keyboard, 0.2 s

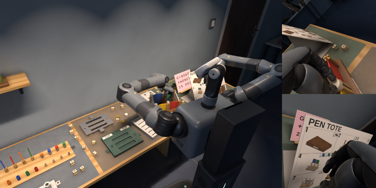R 507 770 1264, 1 100 -1, 11 1 99, 15, tips 17 31 124, 25 63 125, 6 62 125, -13 41 66. L 223 881 1201, 0 100 0, -94 0 -34, 5, tips 17 -35 124, 24 -57 125, 6 -55 125, -13 -40 67. Base. Camera 1012, 1 57 82, 100 -2 0

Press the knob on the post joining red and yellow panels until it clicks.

L> f5 x5 thumb 0 -3 0 index 0 3 0 middle 0 1 0
